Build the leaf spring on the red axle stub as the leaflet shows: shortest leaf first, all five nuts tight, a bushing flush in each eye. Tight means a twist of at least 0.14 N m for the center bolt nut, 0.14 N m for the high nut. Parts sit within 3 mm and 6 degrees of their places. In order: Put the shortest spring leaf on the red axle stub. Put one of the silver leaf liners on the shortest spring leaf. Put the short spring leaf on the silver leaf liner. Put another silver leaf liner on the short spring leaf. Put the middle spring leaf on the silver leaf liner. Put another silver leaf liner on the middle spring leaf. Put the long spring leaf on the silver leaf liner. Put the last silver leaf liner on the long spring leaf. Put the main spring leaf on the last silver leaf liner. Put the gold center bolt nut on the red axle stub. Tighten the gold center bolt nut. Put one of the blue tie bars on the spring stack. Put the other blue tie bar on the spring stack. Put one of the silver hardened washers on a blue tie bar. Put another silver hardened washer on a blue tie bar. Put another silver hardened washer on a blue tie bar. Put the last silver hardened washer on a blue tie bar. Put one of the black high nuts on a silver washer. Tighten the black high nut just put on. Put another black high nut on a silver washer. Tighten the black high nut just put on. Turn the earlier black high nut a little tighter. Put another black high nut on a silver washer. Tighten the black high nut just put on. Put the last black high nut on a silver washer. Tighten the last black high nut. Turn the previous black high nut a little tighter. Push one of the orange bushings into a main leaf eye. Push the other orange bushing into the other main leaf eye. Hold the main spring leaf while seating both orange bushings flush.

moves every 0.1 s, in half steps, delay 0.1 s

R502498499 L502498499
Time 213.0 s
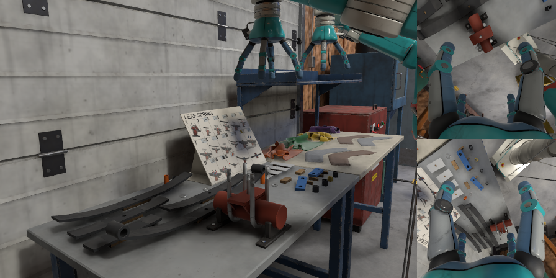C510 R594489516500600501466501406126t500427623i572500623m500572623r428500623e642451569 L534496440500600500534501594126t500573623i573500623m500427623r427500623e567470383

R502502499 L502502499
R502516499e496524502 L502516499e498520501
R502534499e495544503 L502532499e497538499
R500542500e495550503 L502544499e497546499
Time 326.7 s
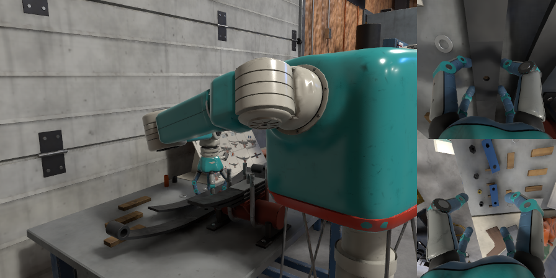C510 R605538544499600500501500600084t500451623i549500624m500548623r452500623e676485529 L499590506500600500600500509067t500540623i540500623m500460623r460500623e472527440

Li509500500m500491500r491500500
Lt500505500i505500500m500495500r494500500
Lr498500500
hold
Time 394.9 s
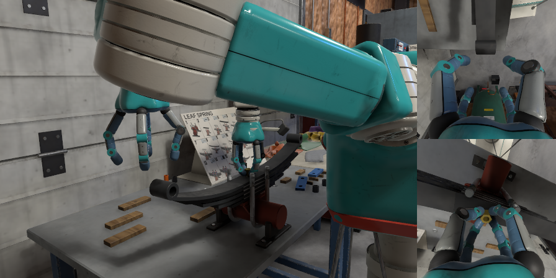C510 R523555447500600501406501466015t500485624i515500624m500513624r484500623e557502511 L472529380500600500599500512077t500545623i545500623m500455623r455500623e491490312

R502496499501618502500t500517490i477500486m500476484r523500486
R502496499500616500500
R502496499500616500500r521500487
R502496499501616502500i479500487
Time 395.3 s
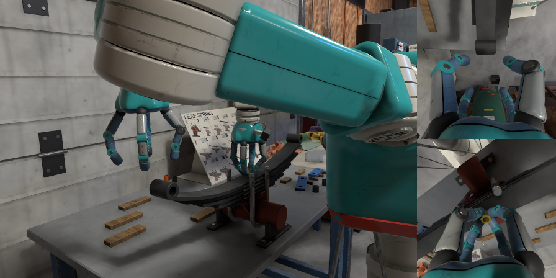C510 R523555448500600502414500551012t500487623i512500622m500512623r486500622e557501511 L472529380500600500599500512077t500545623i545500623m500455623r455500623e491490312

R502496499501616502500
R502496499498616501500
R502496499498616501500
R502496499500616500500
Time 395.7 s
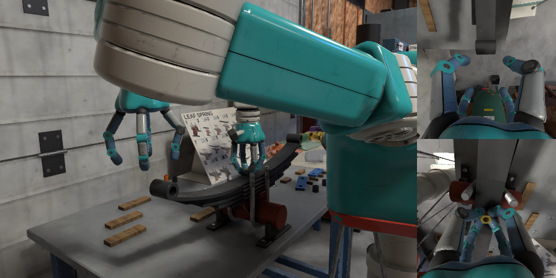C510 R523555448500600501485499599012t500487622i512500622m500512623r486500622e557500511 L472529380500600500599500512077t500545623i545500623m500455623r455500623e491490312

R502496499501616502500
R502496499501616502500
R500494497500616500500
R500494497500616500500
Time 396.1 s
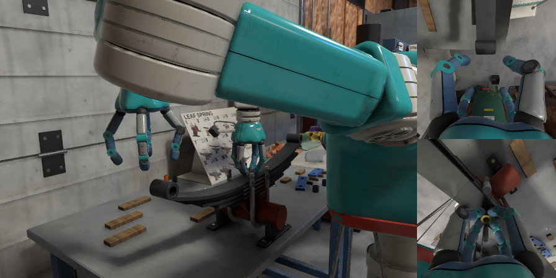C510 R523555448500600501567499574012t500487622i512500622m500512623r486500622e557499511 L472529380500600500599500512077t500545623i545500623m500455623r455500623e491490312

R500496497500616500500
R500496497500616500500
R500494497501616502500
R500496497501616502500
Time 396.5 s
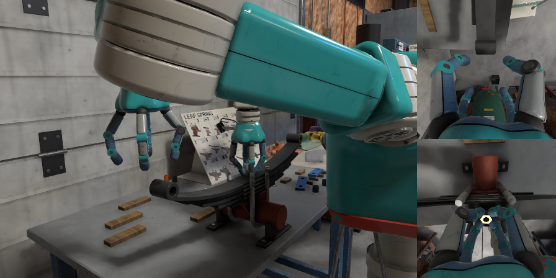C510 R523555448501600501600500495012t500487622i513500622m500512623r487500622e557498511 L472529380500600500599500512077t500545623i545500623m500455623r455500623e491490312

R499496498500616500500
R499494498500616500500
R499494498501616502500e500498500
R500496500501616502500
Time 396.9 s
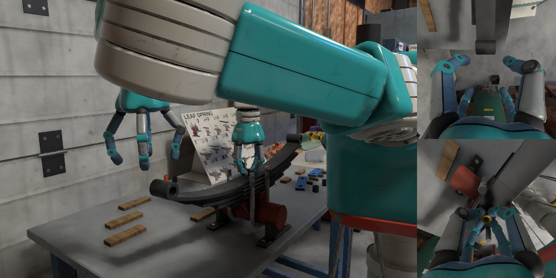C510 R523555448501600501560501420012t500487622i513500622m500512623r487500622e557497511 L472529380500600500599500512077t500545623i545500623m500455623r455500623e491490312

R500496500500616500500
R500494500500586500500
R500494500500538500500
hold
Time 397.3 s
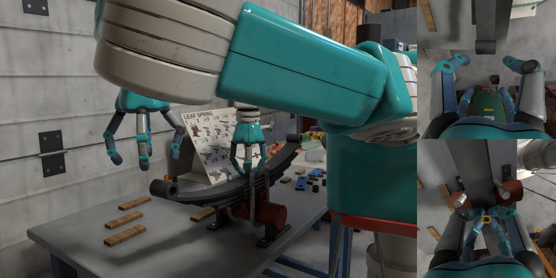C510 R523555448500600501485501401012t500487622i513500622m500512623r487500622e557496511 L472529380500600500599500512077t500545623i545500623m500455623r455500623e491490312

hold
R500496500501494502500t500511494i485500491m500483490r515500491
R500496500501486502500t500503499i495500498m500495498r505500498
R500494500500468500500t500499500i501500500m500501500r499500500
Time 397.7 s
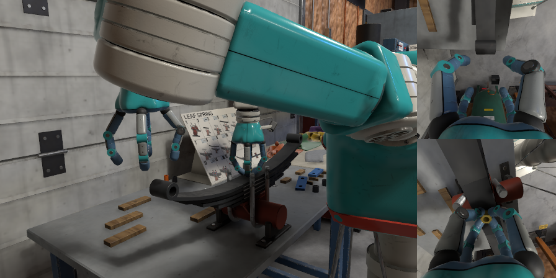C510 R523555448500600501482501402012t500487623i513500622m500512623r487500622e557496511 L472529380500600500599500512077t500545623i545500623m500455623r455500623e491490312

R500496500500448500500t500498500i502500500m500502500r498500500
R502496499500422500500t500497499i503500499m500503499r497500499
R502496499500398500500t500496500i503500500m500504500r496500500
R502498499500388500500t500497500i502500499m500503500
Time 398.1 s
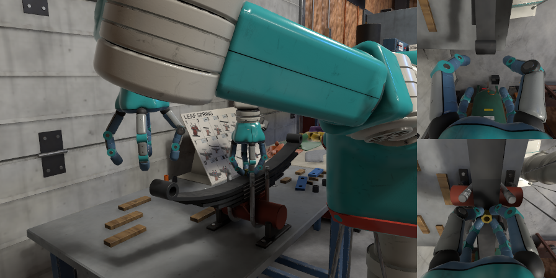C510 R523555448500600502522502402017t500484623i516500623m500515623r484500622e557497511 L472529380500600500599500512077t500545623i545500623m500455623r455500623e491490312

R503498500500388500500t500498500i502500500m500504500
R503496500500386500500t500499500i502500500
R502496499500386500500t500499500
R502496499500386500500r499500501
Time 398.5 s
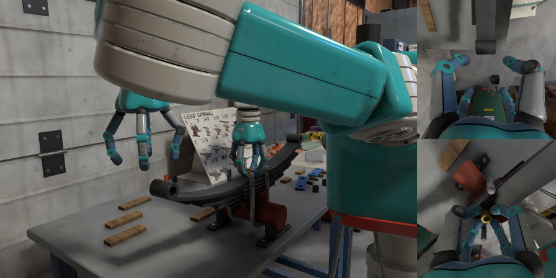C510 R523555448500600501588501452024t500481623i519500623m500519623r481500622e557498511 L472529380500600500599500512077t500545623i545500623m500455623r455500623e491490312

R502496499500388500500t500499500
R502496499500386500500
R502498499500386500500
R500498500500386500500
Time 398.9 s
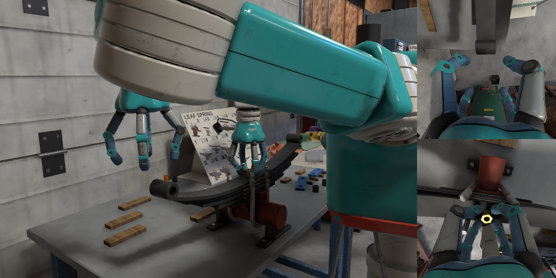C510 R523555447500600501593500536026t500480623i519500623m500520623r480500623e557499511 L472529380500600500599500512077t500545623i545500623m500455623r455500623e491490312

R501496502500386500500
R503496500500386500500
R502496499500386500500
R502496499500386500500
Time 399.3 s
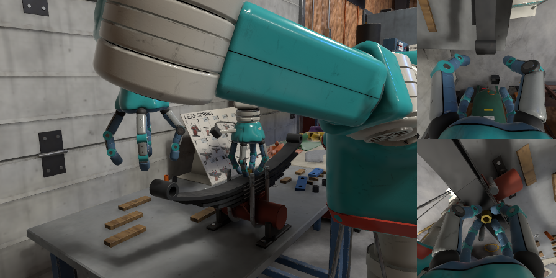C510 R523555448500600501533499595026t500480623i519500623m500520623r480500623e557500511 L472529380500600500599500512077t500545623i545500623m500455623r455500623e491490312

R502496499500388500500
R502498499500388500500
R502498499500386500500
R502496499500386500500
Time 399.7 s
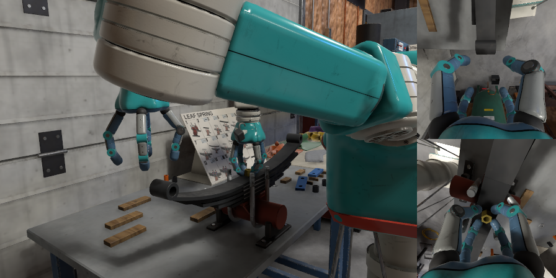C510 R523555448500600501449499586026t500480623i519500623m500520623r480500623e557501511 L472529380500600500599500512077t500545623i545500623m500455623r455500623e491490312

R502496499500388500500
R502496499500388500500
R500496500500386500500
R500496500502386499500
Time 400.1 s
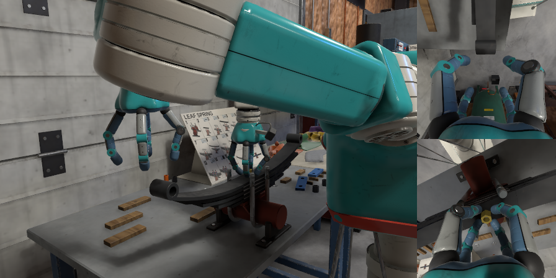C510 R523555448500600501401500517026t500480623i519500623m500520623r480500623e557502511 L472529380500600500599500512077t500545623i545500623m500455623r455500623e491490312

R502496499502386499500
R502496499500386500500
R502496499500396500500
R502496499500436500500
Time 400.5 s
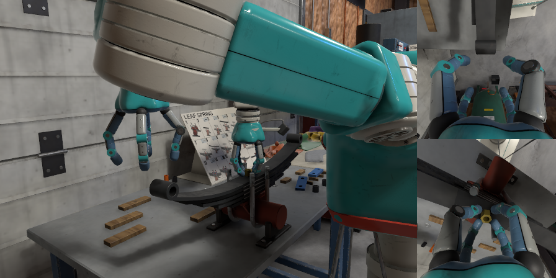C510 R523555448500600502424501436026t500480623i519500623m500520623r480500623e557502511 L472529380500600500599500512077t500545623i545500623m500455623r455500623e491490312

R502498499500476500500
hold
hold
R502496499500504500500t500503501i497500501m500497501r505500500
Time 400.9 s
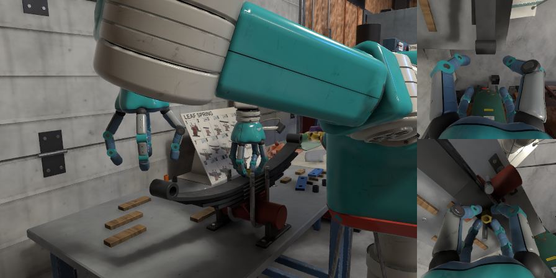C510 R523555448500600501446501416026t500480623i519500623m500520623r480500623e557502511 L472529380500600500599500512077t500545623i545500623m500455623r455500623e491490312

R502496499500506500500t500504501i496500501m500496501
R502496499500514500500t500505500i495500500m500495500r506500500
R502496499500530500500t500506500i494500500m500494500r506500500
R502496499500564500500t500506500i494500500m500494500r506500500
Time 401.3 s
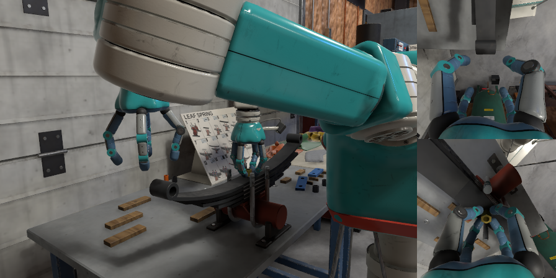C510 R523555448500600501441501419019t500484624i516500624m500517624r484500624e557502511 L472529380500600500599500512077t500545623i545500623m500455623r455500623e491490312

R502496499500598500500t500500499i499500499m500494499r501500499
R502498499500614500500t500505498i493500497m500494497r507500497
R502498499500616500500t500511494i484500492m500486492r517500491
R503496500501616502500t500517491i477500486m500478486r525500485
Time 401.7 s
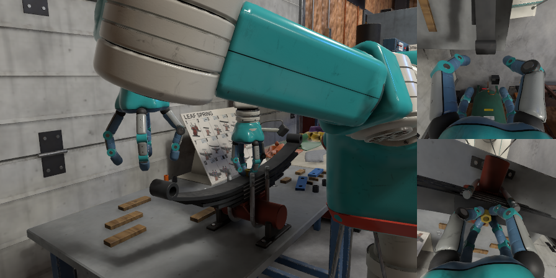C510 R523555447500600501404501472014t500485624i515500624m500513624r485500624e557502511 L472529380500600500599500512077t500545623i545500623m500455623r455500623e491490312

R503496500501616502500t500518489i475500484m500476484r527500482
R502496499500616500500r526500483
R502496499500618500500
R502496499500618500500t500517490
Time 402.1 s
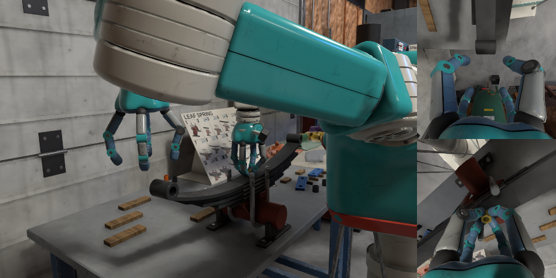C510 R523555448500600502418499557012t500487623i513500623m500512623r487500624e557501511 L472529380500600500599500512077t500545623i545500623m500455623r455500623e491490312

R502496499501616502500
R502496499501616502500
R502496499501616502500
R502496499498616501500
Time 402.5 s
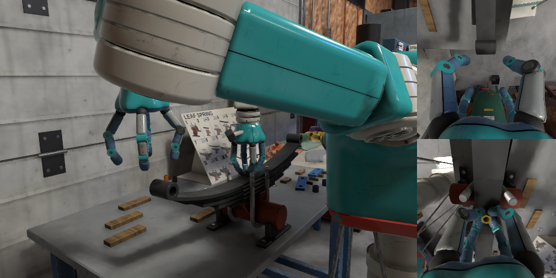C510 R523556448500600502493498600012t500487623i513500623m500512623r487500624e557500511 L472529380500600500599500512077t500545623i545500623m500455623r455500623e491490312

R502496499498616501500
R502496499500616500500
R502496499503618500500e500500500
R502496499501616502500
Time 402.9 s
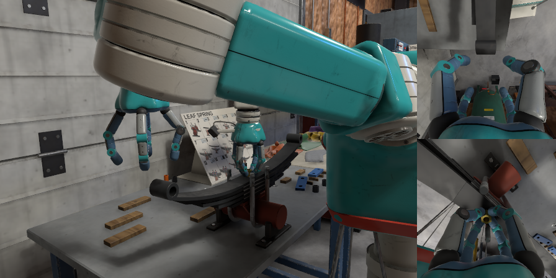C510 R523556448500600501573499569012t500487623i513500623m500512623r487500624e557499511 L472529380500600500599500512077t500545623i545500623m500455623r455500623e491490312

R502496499500616500500
R502496499500618500500
R502496499500616500500
R502496499500616500500
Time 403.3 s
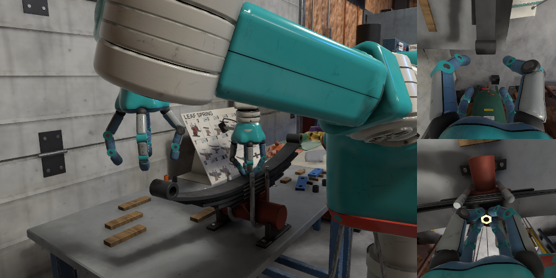C510 R523556448500600501599500486012t500487623i513500623m500512623r487500624e557499511 L472529380500600500599500512077t500545623i545500623m500455623r455500623e491490312

R500496500500616500500
R500496500501616502500
R502496499503616500500
R500496500500616500500
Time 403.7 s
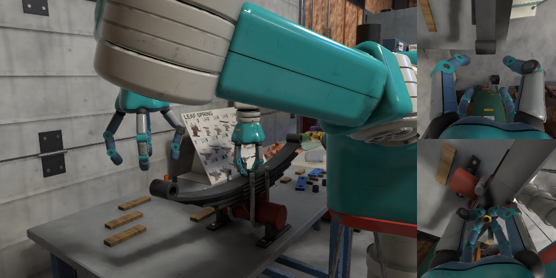C510 R523556448500600501552501415012t500487623i513500623m500512623r487500624e557498511 L472529380500600500599500512077t500545623i545500623m500455623r455500623e491490312

R500496500500608500500
R502496499500568500500
R502496499500524500500
hold
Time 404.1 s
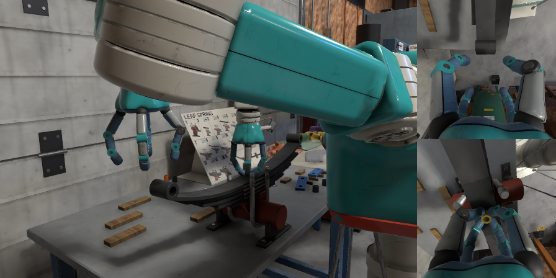C510 R523556448500600501481501402012t500487623i513500623m500512623r487500624e557497511 L472529380500600500599500512077t500545623i545500623m500455623r455500623e491490312

hold
R502496499500494500500t500513493i481500489m500481489r520500488
R502496499500484500500t500504498i493500497m500493497r507500497
R502496499500468500500t500499500i501500500m500501500r499500500
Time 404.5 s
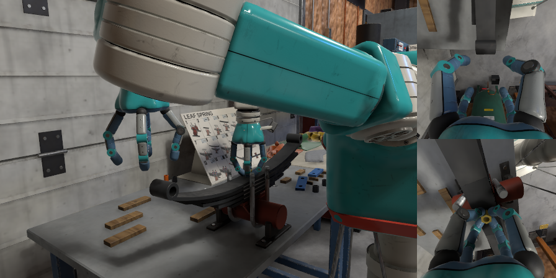C510 R523556448500600501482501402012t500487623i513500623m500512623r487500624e557497511 L472529380500600500599500512077t500545623i545500623m500455623r455500623e491490312

R500496500500450500500t500498500i502500500m500502500r498500500
R500496500500422500500t500497500i503500500m500503500r497500500
R502496499500398500500t500496499i504500499m500504499r496500499
R502496499500388500500t500494499i505500499m500506499r494500499
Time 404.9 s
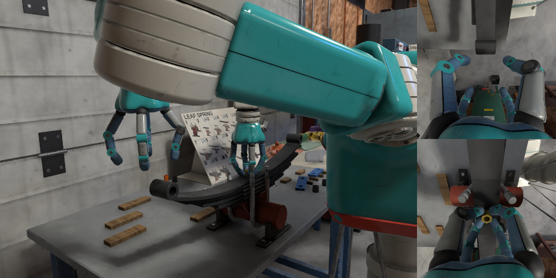C510 R523556448500600501521501402018t500484624i516500624m500515624r485500624e557497511 L472529380500600500599500512077t500545623i545500623m500455623r455500623e491490312

R503498500500388500500t500497500i504500500r496500500
R503498500500388500500m500503500
R502496499500386500500r499500500
R502496499500386500500
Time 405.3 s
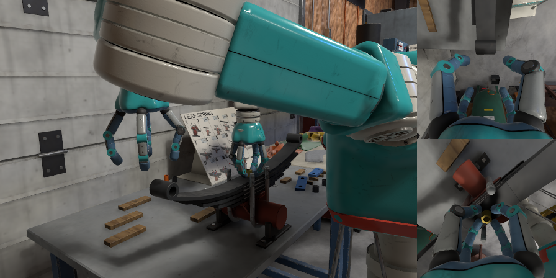C510 R523556448500600501592500462027t500480623i520500623m500521623r480500623e557499511 L472529380500600500599500512077t500545623i545500623m500455623r455500623e491490312

R502496499500386500500
R502496499500386500500
R500496500500386500500
R500496500500386500500
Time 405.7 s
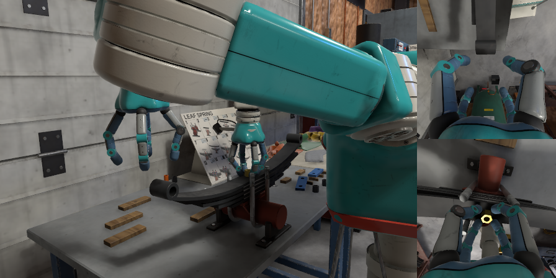C510 R523556448500600501593499536027t500480623i520500623m500521623r480500623e557500511 L472529380500600500599500512077t500545623i545500623m500455623r455500623e491490312

R502496499500386500500
R502498499500388500500
R502498499500388500500
R502496499500386500500
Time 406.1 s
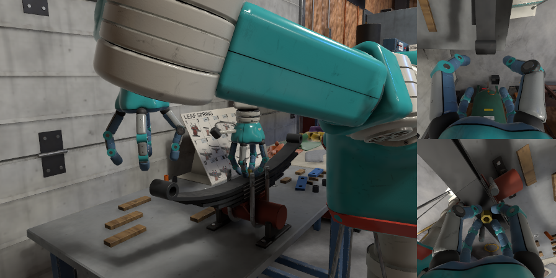C510 R523556448500600502533499594027t500480623i520500623m500521623r480500623e557500511 L472529380500600500599500512077t500545623i545500623m500455623r455500623e491490312

R503496500500386500500
R503496500499386498500
R500496500499386498500
R500496500500386500500
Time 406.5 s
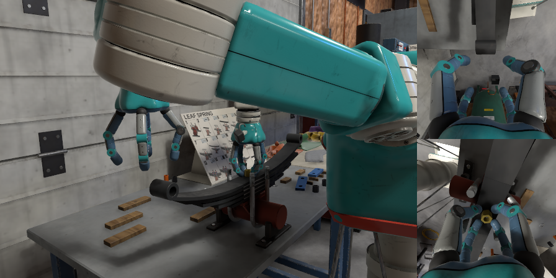C510 R523556448500600501449499586027t500480623i520500623m500521623r480500623e557501511 L472529380500600500599500512077t500545623i545500623m500455623r455500623e491490312

R502496499500386500500
R502496499500384500500
R502498499500386500500
R502498499500386500500
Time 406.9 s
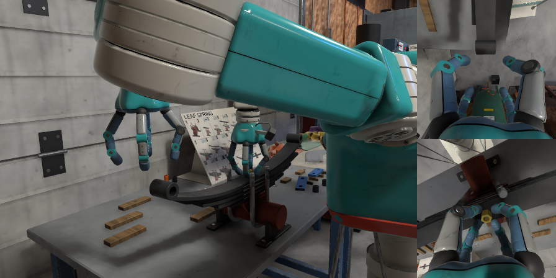C510 R523555448500600501401500516027t500480623i520500623m500521623r480500623e557502511 L472529380500600500599500512077t500545623i545500623m500455623r455500623e491490312

R502496499500386500500
R502496499500386500500
R502496499500394500500
R502496499500434500500
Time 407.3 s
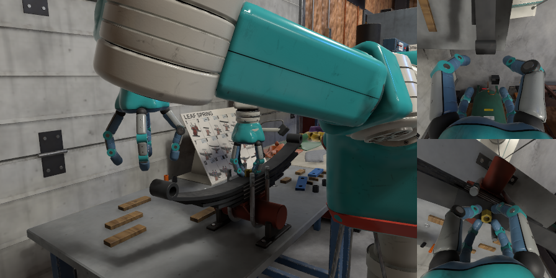C510 R523556448500600501424501435027t500480623i520500623m500521623r480500623e557502511 L472529380500600500599500512077t500545623i545500623m500455623r455500623e491490312

hold
hold
hold
R502498499500502500500t500505500i495500500m500496500r505500500
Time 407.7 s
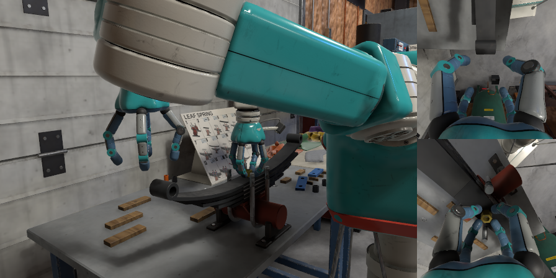C510 R523555448500600501446501416027t500480623i520500623m500521623r480500623e557502511 L472529380500600500599500512077t500545623i545500623m500455623r455500623e491490312

R502498499500506500500
R502496499500514500500t500506500i494500500m500495500r505500500
R502496499500528500500t500505500i494500500m500495500r505500500
R500496500500564500500t500500499i494500500m500495500r505500500
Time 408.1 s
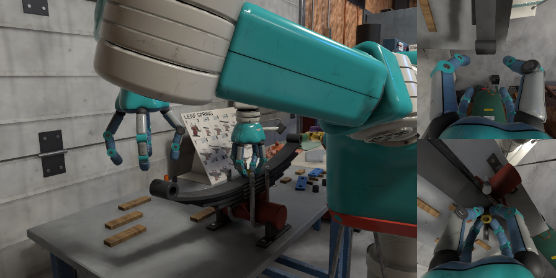C510 R523556448500600501439501421018t500485624i515500624m500516623r484500623e557503511 L472529380500600500599500512077t500545623i545500623m500455623r455500623e491490312

R502496499500598500500t500500499i494500499m500495500r505500500
R502498499501614502500t500506498i494500497m500496498r505500498
R500498500501616502500t500513495i486500492m500487493r514500492
R501498502500618500500t500518490i478500485m500479486r522500485
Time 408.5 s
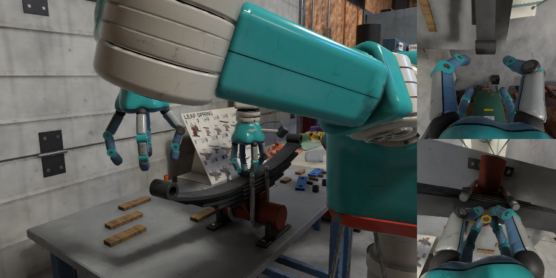C510 R523556447500600502402500482016t500485624i513500624m500514624r486500624e557502511 L472529380500600500599500512077t500545623i545500623m500455623r455500623e491490312

R500496500500618500500t500519489i476500483m500477484r524500483
R500496500500616500500i476500484m500477485r524500484
R503496500500616500500t500517490m500478486
R503494500501616502500i477500485
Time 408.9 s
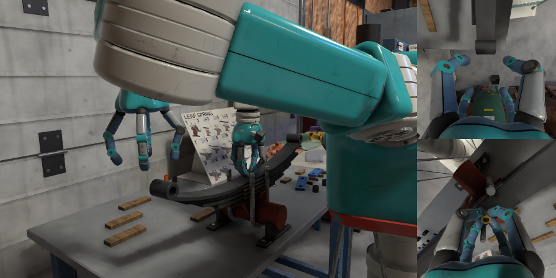C510 R523556448501600501432500573013t500487623i512500623m500513622r487500623e557501511 L472529380500600500599500512077t500545623i545500623m500455623r455500623e491490312

R502494499501616502500
R502496499500616500500
R502496499500618500500
R502494499501616502500
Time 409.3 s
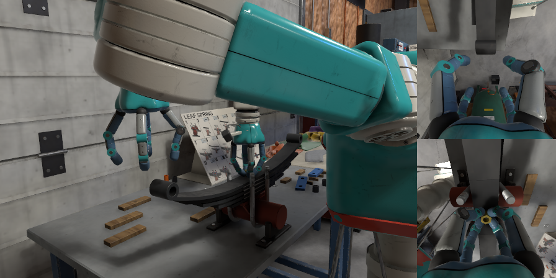C510 R523556448501600501515499599013t500487623i512500623m500513622r487500623e557501511 L472529380500600500599500512077t500545623i545500623m500455623r455500623e491490312

R502494499501616502500
R502496499501616502500
R502496499500616500500
R502494499500616500500
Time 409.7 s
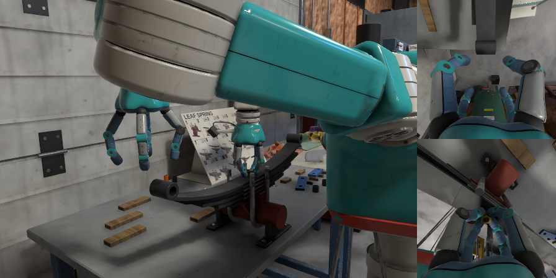C510 R523556448500600501586499552013t500487623i512500623m500513622r487500623e557500511 L472529380500600500599500512077t500545623i545500623m500455623r455500623e491490312

R502494499501618502500
R500496497501616502500
R500496497500616500500e500500500
R500494497500616500500
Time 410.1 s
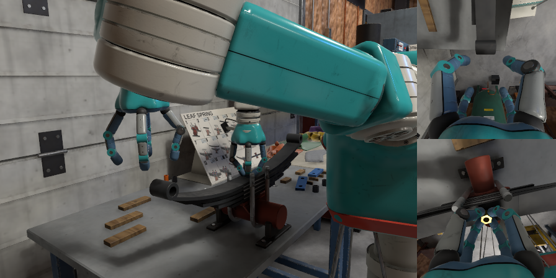C510 R523556448500600501594500466013t500487623i512500623m500513622r487500623e557499511 L472529380500600500599500512077t500545623i545500623m500455623r455500623e491490312

R500494497500618500500
R500496497500616500500
R500496500500616500500
R500494500500616500500
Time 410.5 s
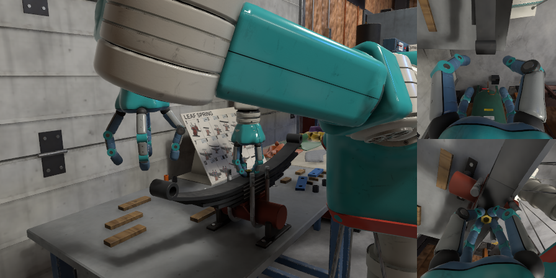C510 R523556448500600501543501410013t500487623i512500623m500513622r487500623e557498511 L472529380500600500599500512077t500545623i545500623m500455623r455500623e491490312

R499494498501610502500
R500496500501568502500
R500494500500522500500
hold
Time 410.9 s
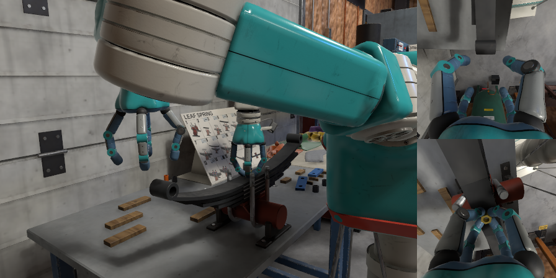C510 R523556448500600502482501402013t500487623i512500623m500513622r487500623e557497511 L472529380500600500599500512077t500545623i545500623m500455623r455500623e491490312

R500496500500500500500
Rt500513493i482500489m499483490r519500489
R500494500500494500500t500505498i493500497m500494497r507500497
R500494500500486500500t500499500i501500500m500501500r499500500
R500496500500468500500t500498500i502500500m500502500r498500500
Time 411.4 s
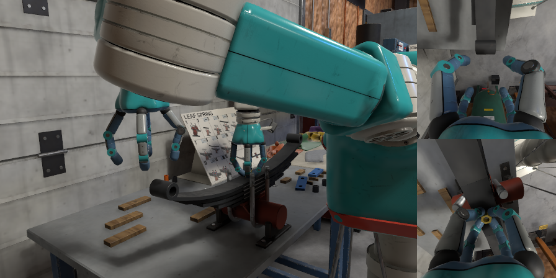C510 R523556448500600501483501402014t500486623i512500623m500514623r487500623e557497511 L472529380500600500599500512077t500545623i545500623m500455623r455500623e491490312

R500496500500448500500t500497499i503500499m500503499r497500499
R502496499500424500500t500496499i503500499m500503499r496500499
R502496499500400500500t500496500i506500499m500505500r495500500
R502498499500390500500i505500500m500503501
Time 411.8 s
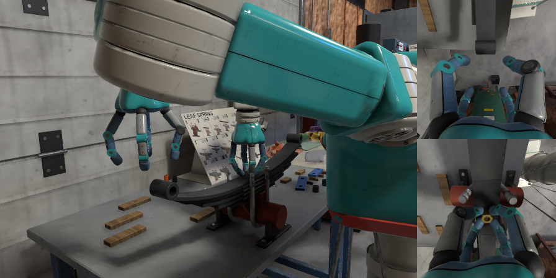C510 R523556448500600501521501402021t500483623i516500623m500517622r484500622e557497511 L472529380500600500599500512077t500545623i545500623m500455623r455500623e491490312

R502498499500390500500i503500500
R503496500500388500500t500499500
R503496500500388500500
R502498499500390500500r499500500
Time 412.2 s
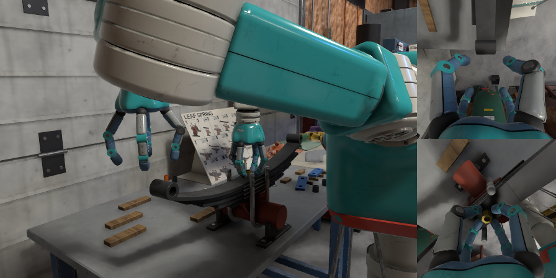C510 R523556448500600501587501451027t500480623i520500623m500520623r481500623e557498511 L472529380500600500599500512077t500545623i545500623m500455623r455500623e491490312

R502498499500390500500
R502496499500388500500
R502496499500388500500
R502496499500388500500
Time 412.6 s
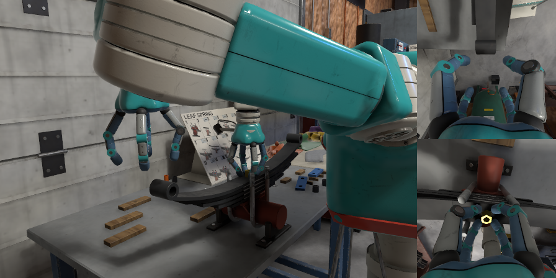C510 R523556448500600501594500533027t500480623i520500623m500520623r480500623e557500511 L472529380500600500599500512077t500545623i545500623m500455623r455500623e491490312

R502496499500390500500
R502496499500390500500
R500496500500390500500
R500496500500390500500
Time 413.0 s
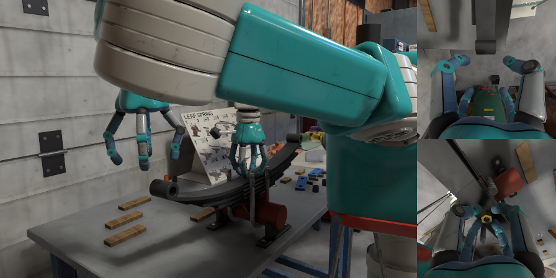C510 R523556448500600501538499593027t500480623i520500623m500520623r480500623e557500511 L472529380500600500599500512077t500545623i545500623m500455623r455500623e491490312

R503498500500388500500
R503498500500388500500
R502496499500388500500
R502496499502388499500
